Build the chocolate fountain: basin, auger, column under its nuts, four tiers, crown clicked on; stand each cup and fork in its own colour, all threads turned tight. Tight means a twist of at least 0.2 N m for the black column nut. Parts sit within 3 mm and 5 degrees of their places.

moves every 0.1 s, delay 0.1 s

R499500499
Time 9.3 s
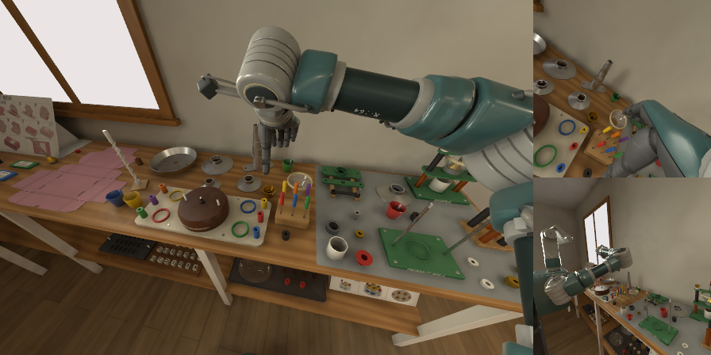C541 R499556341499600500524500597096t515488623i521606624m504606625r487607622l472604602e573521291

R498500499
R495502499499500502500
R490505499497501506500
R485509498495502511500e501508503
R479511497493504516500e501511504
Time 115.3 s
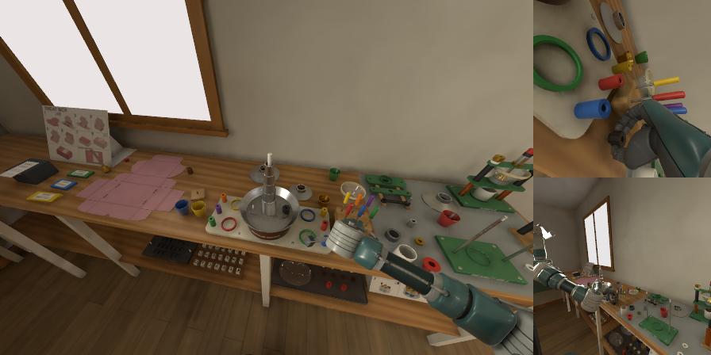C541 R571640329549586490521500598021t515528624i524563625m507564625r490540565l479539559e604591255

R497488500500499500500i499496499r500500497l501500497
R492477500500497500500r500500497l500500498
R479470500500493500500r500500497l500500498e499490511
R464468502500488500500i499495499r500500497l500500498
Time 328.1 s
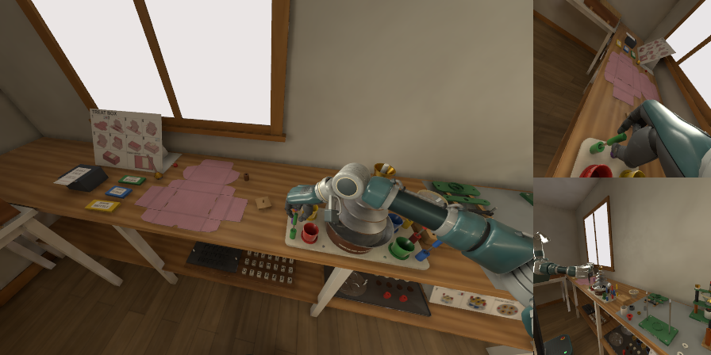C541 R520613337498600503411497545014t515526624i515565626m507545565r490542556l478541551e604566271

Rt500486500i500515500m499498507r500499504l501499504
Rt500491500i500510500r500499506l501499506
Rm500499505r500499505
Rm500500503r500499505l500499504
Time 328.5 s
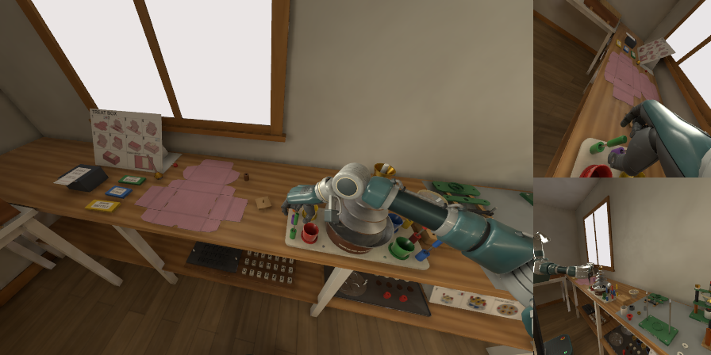C541 R520613337497600503411497545032t515514624i515579626m506543571r490541562l479540557e604566271

Rr500500502l500500502
R499498499m500500501r500500501l500500501
R499490499m500500501
R498481498
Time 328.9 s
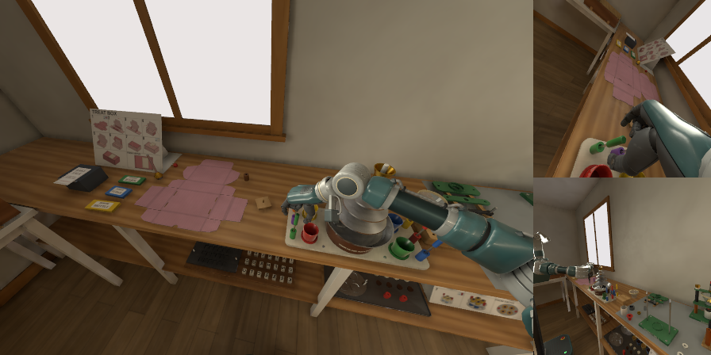C541 R520612337497600503411497545034t515513624i515580626m506543574r490540566l479539560e604565271

R496474493e502487500
R492470486e504484498
R488468476e505483496
R486468470e504484496
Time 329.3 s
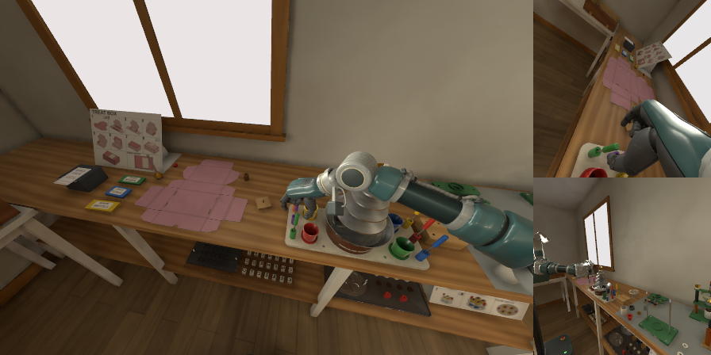C541 R518600331497600503411496545034t515513624i515580626m506543574r490540566l479539560e605559270

R485468468e505484495
R486470469
R487475474
R490482480
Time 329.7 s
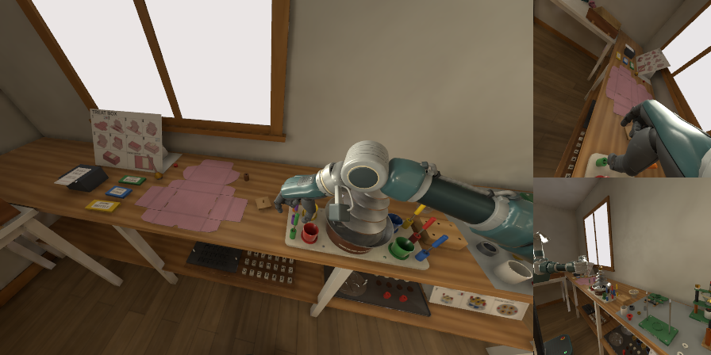C541 R513589321498600503411496545034t515513624i515580626m506543574r490540566l479539560e606554269

R494490489
hold
hold
hold
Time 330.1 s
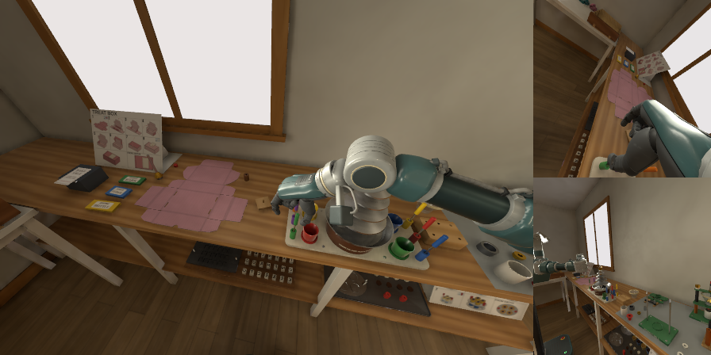C541 R511585317498600503411496545034t515513624i515580626m506543574r490540566l479539560e607551269

hold
hold
hold
hold
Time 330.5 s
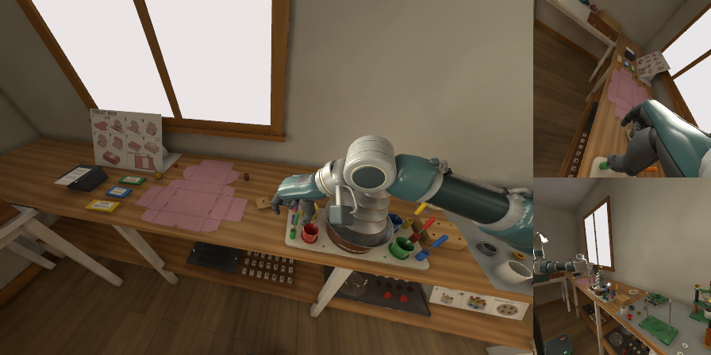C541 R511585317498600503411496545034t515513624i515580626m506543574r490540566l479539560e607551269

hold
hold
hold
hold
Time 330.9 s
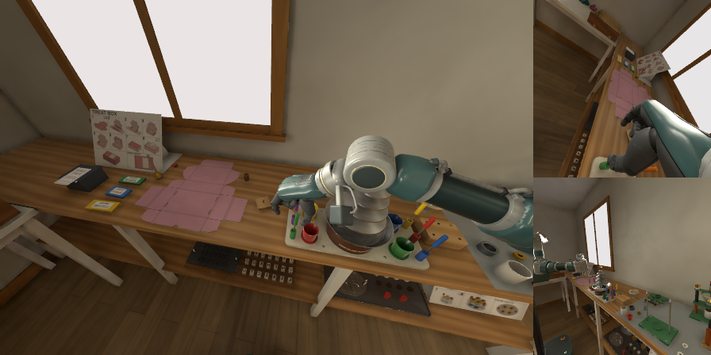C541 R511585317497600503411496545034t515513624i515580626m506543574r490540566l479539560e607551269

done
